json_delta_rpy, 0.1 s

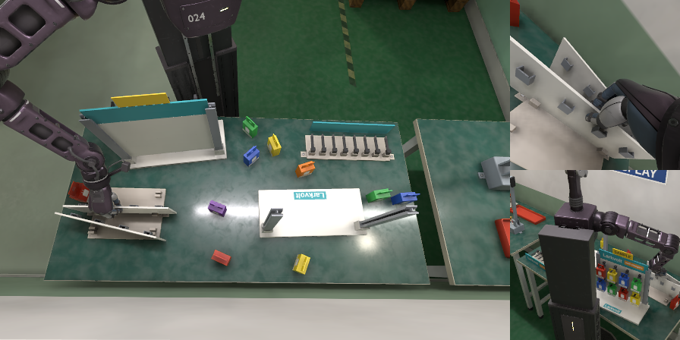R 300 -428 106, 0 0 -100, 91 -42 0, 0, tips 13 33 104, 18 45 106, 7 45 105, -8 34 50, -17 32 45. Base. Camera 615 -139 920, -30 18 -94, 41 91 4

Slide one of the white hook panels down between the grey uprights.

{"arm": {"position": {"x": -0.1, "y": 0.2, "z": 5.2}}}
